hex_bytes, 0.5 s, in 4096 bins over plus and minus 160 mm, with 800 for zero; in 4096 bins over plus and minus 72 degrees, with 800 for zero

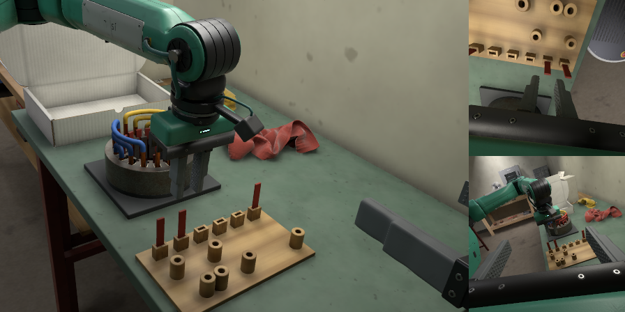R 160 180 271, -51 7 86, 86 12 50, 110. L -36 367 561, -6 100 6, -79 -1 -62, 23. Camera 496, 4 48 87, 100 -9 0

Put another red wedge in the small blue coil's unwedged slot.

8008008008008008000008258088688097FD803CA9
